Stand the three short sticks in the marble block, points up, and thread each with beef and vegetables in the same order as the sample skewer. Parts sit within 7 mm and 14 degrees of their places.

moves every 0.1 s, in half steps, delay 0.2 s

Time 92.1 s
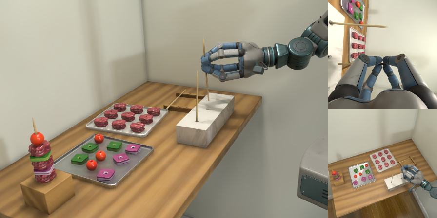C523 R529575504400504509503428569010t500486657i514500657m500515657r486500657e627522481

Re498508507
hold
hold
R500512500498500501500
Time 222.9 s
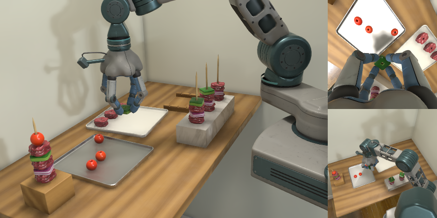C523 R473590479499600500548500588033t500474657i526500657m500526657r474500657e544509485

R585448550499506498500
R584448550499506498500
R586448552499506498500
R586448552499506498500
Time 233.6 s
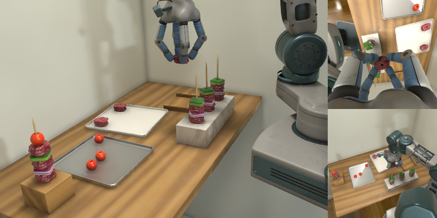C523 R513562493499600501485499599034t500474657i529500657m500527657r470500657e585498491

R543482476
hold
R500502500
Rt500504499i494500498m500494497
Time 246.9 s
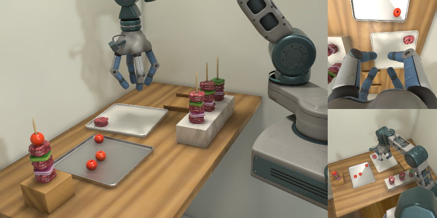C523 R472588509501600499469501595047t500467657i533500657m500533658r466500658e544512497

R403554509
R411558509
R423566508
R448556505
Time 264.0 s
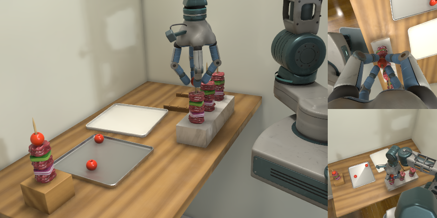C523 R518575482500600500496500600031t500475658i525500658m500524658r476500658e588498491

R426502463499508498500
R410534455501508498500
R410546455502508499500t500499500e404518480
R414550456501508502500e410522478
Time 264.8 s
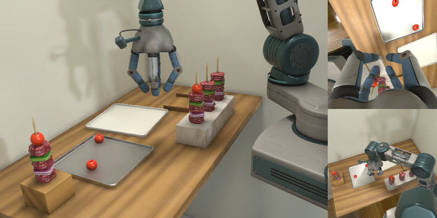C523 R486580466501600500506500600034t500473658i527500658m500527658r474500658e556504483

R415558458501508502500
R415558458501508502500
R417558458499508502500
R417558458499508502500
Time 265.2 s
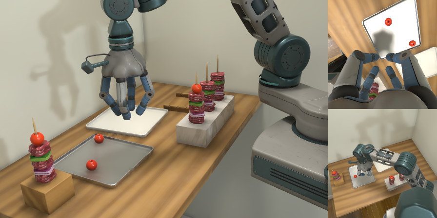C523 R469591457501600500513500599034t500473658i527500658m500527658r474500658e536512475

R418558457501508502500
R426564462501508502500
R440566470
R467544484
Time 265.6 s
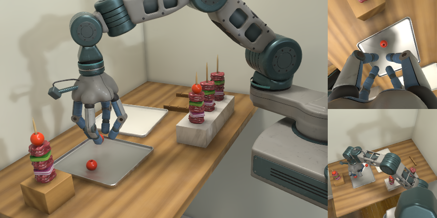C523 R454601449501600500518500598034t500473658i527500658m500527658r474500658e523519469

R488518495
hold
R501502502501502502500
R500502500e507502502
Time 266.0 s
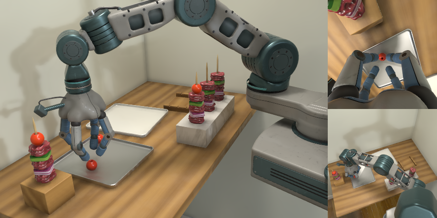C523 R448609446501600500519500598034t500473658i527500658m500527658r474500658e514526465

Re502504501
hold
hold
R500518500500494500500
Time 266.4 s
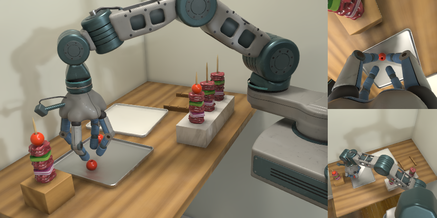C523 R448609446500600500520500598034t500473658i527500658m500527658r474500658e515526465

R500532500500488500500
R500542500500488500500
R502540501
R502534501
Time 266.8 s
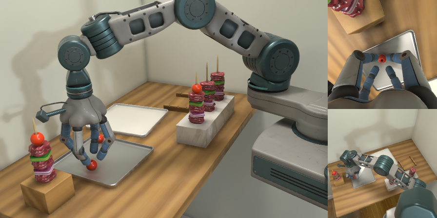C523 R447614446500600500514500599034t500473658i527500658m500527658r474500658e514528465

R500526500
R500514500
R500506500
hold
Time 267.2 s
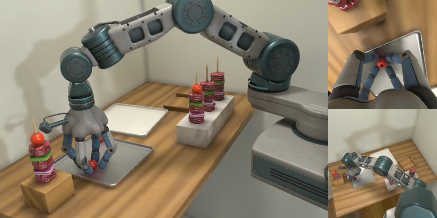C523 R448619446500600500513500599034t500473658i527500658m500527658r474500658e513530465

hold
Rt500505500i494500500m500494500r506500500
hold
Rt500505500i494500500m500494500r506500500
Rt500505500i494500500m500494500r506500500
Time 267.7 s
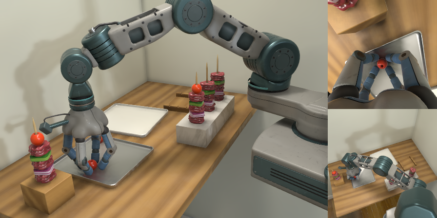C523 R448619446500600500513500599027t500477658i523500658m500523658r477500658e513530465

Rt500502499i496500498m500496498r504500498
Rt500504497i492500496m500492496r508500496
R507484504
R518448512t500504498m500493497r507500497
R535424524i494500497r506500497
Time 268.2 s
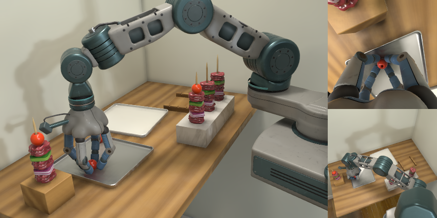C523 R448619446500600500513500599023t500478658i521500658m500521658r479500658e513530465

R553424536
R564430545500502500500
R566432547e575456540
R568432546499502498500
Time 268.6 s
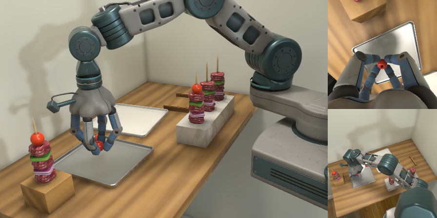C523 R456604452499600500514500599023t500479657i521500658m500520658r480500657e526518471

R568432546
R568432546499502498500
R568434546499504498500
R568438548
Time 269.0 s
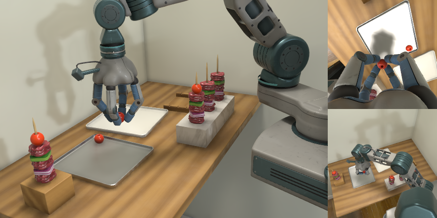C523 R468591461499600500515500599023t500479657i521500657m500520658r480500657e538512477

R568442548
R570446548501502498500
R573448549
R575454551499502498500
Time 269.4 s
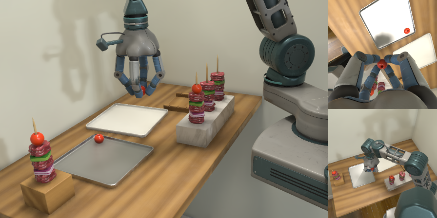C523 R485576472499600500517500599023t500479657i521500657m500520658r479500657e558503485

R576460552499502498500
R576464552
R575470551501502498500
R576474552499504498500
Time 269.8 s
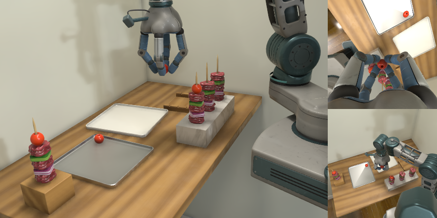C523 R498567482499600500518500598023t500479657i521500657m500520658r479500657e571500489

R576480554
R576484554
R575488551501502498500
R573492551
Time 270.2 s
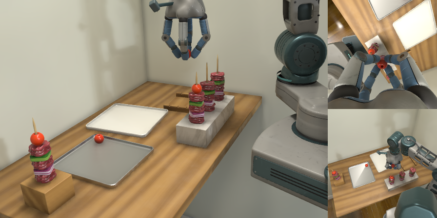C523 R517560494499600500520501598023t500479657i521500657m500520658r479500657e591498492

R573496551499502498500
R558498539
R528500520
hold
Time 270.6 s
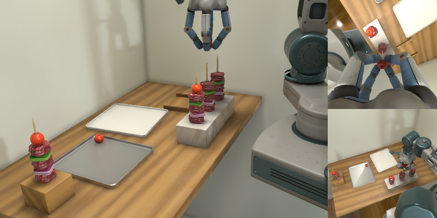C523 R532558505500600500521500598023t500479657i521500657m500520658r479500657e604499490

R498502499
hold
hold
hold
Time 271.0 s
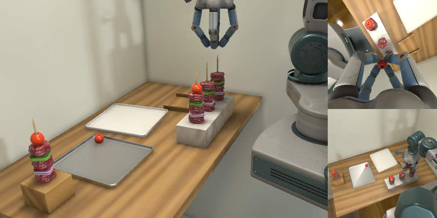C523 R534558506500600500521500598023t500479657i521500657m500520658r479500657e604499490

R488514493
R476528488
R471536485
R473534484
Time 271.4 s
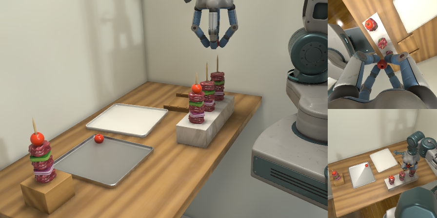C523 R532560505500600500521500598023t500479657i521500657m500520658r479500657e602499490

R483532490
R493532498
R500532500
R502536499
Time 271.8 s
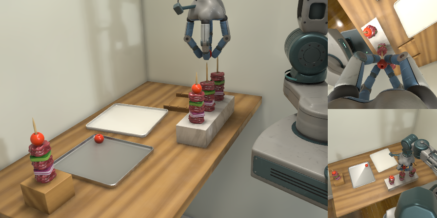C523 R528567503500600500521500598023t500479657i521500657m500520658r479500657e598498491

R501550498
R501562498t500503499i494499497m500493496r506499497
R502558499
R502544499
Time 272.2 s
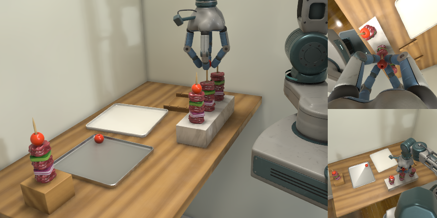C523 R528574502500600500521500598023t500479657i521500657m500520658r479500657e598498491

R500524500
R500508500
hold
hold
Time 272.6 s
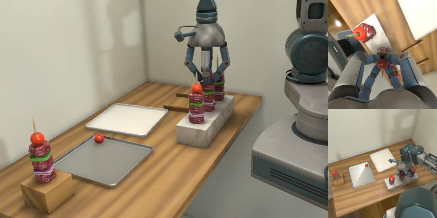C523 R528583502500600500521500598023t500479657i521500657m500520657r479500657e596498492

hold
R500500500t500502499i495499498m500495498r505499498
R500492500t500501500i498500500m500498500r502500500
R500472500t500499500i501500500m500501500r499500500
R498450501t500497500i503500500m500503500r497500500
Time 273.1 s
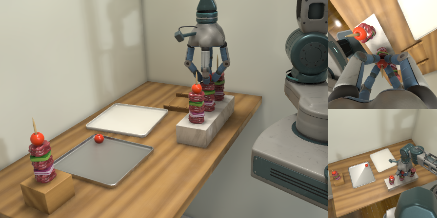C523 R528583502500600500521500598023t500479657i521500657m500520657r479500657e596498492

R493424498t500496499i504500499m500503499r496500499
R480414495500496500500t500497500
R447452487500490500500i502500500m500502500r498500500
R414504479499488498500m500502500
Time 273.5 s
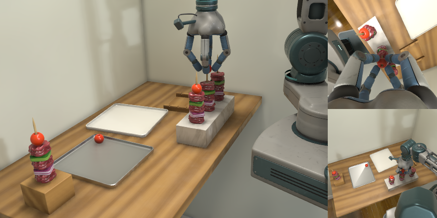C523 R527570502499600500521500598030t500475657i524500657m500523657r476500657e598498491

R398536475501486498500r499500500
R398546475502484499500i501500500r499500500e398512504
R403548476501484502500e403518503
R403552476499486502500e404522498
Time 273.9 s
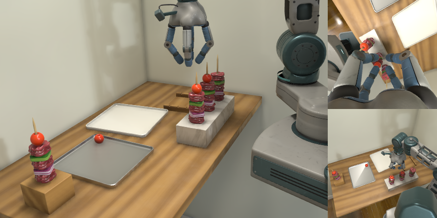C523 R510570498501600500512500599033t500474657i526500657m500525657r475500657e578499492

R400554474501486502500e405528494
R400554474501484502500e404528490
R405554475501484502500e404534488
R403556476501484502500e405536486
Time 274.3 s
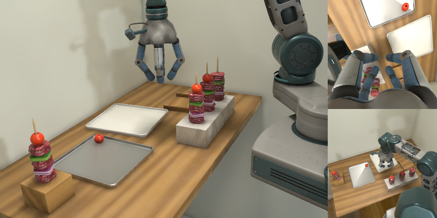C523 R489580493501600500501500600033t500474657i526500657m500526657r474500657e557505491

R403556478501484502500
R403554476501484504500
R403556476501486504500
R405556477501486502500
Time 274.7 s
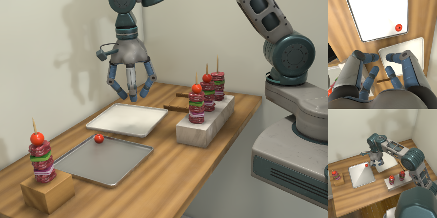C523 R471590488501600500491500600033t500474657i526500657m500526657r474500657e541511489

R414564479501488502500
R431566483501490502500
R460544490
hold
